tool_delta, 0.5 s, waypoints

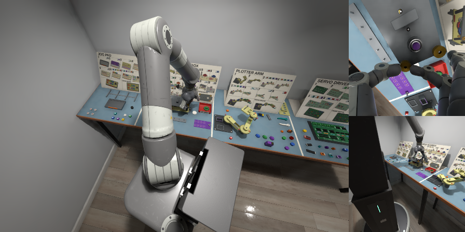R 100 766 619, 3 100 4, 64 -5 77, 16, tips 0 -24 158, 30 95 176, 0 16 160, -30 96 176. Base. Head -64 56. Camera 873, 0 83 56, 100 0 0

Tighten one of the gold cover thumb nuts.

R500500500500500500517t500493500i500518490m500510500r500518489 B500500500
